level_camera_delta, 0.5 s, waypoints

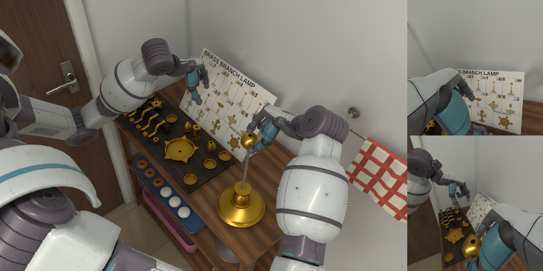R 141 753 675, -52 85 2, -1 -2 100, 28, tips 21 24 153, 22 89 154, 9 56 79. L -2 791 928, 33 94 -10, -30 1 -95, 42, tips 22 -15 153, 21 -100 154, 8 -55 93. Base. Camera 1117, 0 74 67, 100 0 0

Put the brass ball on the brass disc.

R500656500500500500485t502524495i503478495m500500500 L500500500500500500499t500500500i500500500m500500500
